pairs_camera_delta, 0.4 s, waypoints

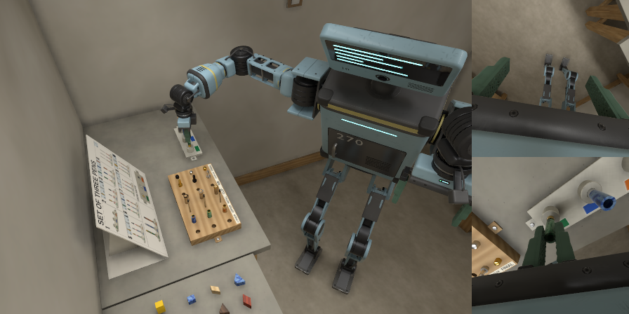R -205 -85 1413, 2 73 68, -1 -68 73, 15. L 409 110 712, 2 73 69, -85 -35 39, 110. Base. Camera 988, -2 -73 -68

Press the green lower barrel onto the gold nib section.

R: position x=+0 y=+10 z=+14 rotation rx=+0.2 ry=+0.5 rz=-0.3 grip=-15 | L: position x=-1 y=+0 z=+0 rotation rx=-0.2 ry=+0.1 rz=-0.2 | base forward=+0 left=-1 turn_left=+0.0
